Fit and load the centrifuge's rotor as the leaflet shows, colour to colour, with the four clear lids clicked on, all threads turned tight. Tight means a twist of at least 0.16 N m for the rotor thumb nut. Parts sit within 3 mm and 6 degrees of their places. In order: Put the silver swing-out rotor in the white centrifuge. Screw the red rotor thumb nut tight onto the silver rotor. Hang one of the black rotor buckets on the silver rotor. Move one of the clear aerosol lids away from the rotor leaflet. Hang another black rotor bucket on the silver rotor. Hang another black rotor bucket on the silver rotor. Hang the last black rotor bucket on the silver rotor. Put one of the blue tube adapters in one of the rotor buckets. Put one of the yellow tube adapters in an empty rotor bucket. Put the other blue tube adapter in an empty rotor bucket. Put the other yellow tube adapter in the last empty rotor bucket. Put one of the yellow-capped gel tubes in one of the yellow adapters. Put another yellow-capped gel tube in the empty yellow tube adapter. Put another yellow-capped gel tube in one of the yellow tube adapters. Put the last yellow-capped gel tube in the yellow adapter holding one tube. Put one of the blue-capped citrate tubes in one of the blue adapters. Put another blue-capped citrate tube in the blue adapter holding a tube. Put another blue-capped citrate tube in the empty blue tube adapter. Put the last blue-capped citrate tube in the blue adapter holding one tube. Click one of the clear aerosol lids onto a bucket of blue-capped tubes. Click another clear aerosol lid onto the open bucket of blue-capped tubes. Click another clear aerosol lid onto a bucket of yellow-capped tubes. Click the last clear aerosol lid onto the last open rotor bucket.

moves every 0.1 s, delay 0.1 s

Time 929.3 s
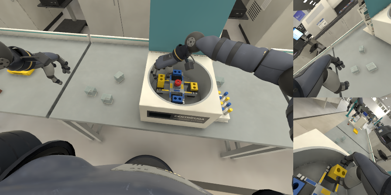C559 R519622353500600500401500512027t515525624i524567625m506568625r490543556l478541551e596559297 L415598335500600500494500400044t515483624i524424626m507424625r490460566l479461559e365562247

R500505500
R500505500
R500505499
R500505499
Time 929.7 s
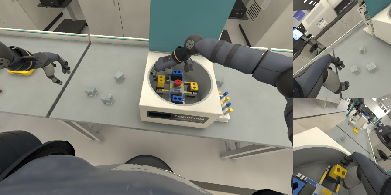C559 R519624353500600500401500512027t515525624i524567625m506567625r490543556l478541551e596560297 L415598335500600500494500400044t515483624i524424626m507424625r490460566l479461559e365562247

R501505499
R500505500
R500505500
R500505499
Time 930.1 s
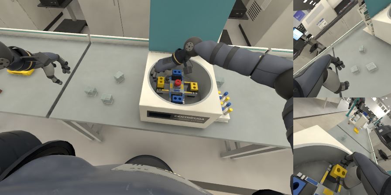C559 R519626353500600500401500512027t515525624i524567625m506568625r490543556l478541551e596562297 L415598335500600500494500400044t515483624i524424626m507424625r490460566l479461559e364562247

R500505499
R500505499
R500505500
R500505500
